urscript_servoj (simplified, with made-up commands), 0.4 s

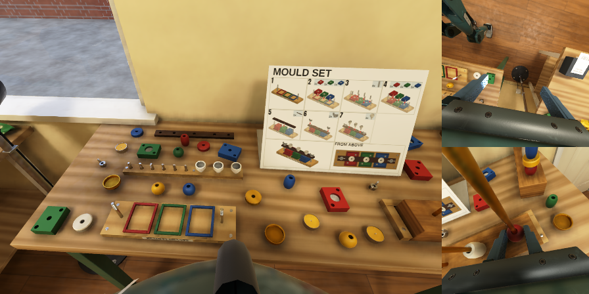R joints 107 114 -119 96 -95 35 -5, 363 -644 81, 66 -14 -74, -21 -98 1, 35. L joints 116 10 72 106 62 95 59, 180 565 310, 0 0 -100, 0 100 0, 110. Torso joints 420. Base. Camera 111 4 501, 71 4 -70, 5 -100 0
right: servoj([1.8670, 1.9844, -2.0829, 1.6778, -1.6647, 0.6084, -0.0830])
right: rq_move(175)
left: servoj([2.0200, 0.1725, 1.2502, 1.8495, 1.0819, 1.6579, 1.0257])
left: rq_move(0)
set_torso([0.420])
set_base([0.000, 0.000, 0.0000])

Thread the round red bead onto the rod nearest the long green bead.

right: servoj([1.8654, 1.9832, -2.0854, 1.6764, -1.6638, 0.6051, -0.0832])
right: rq_move(138)
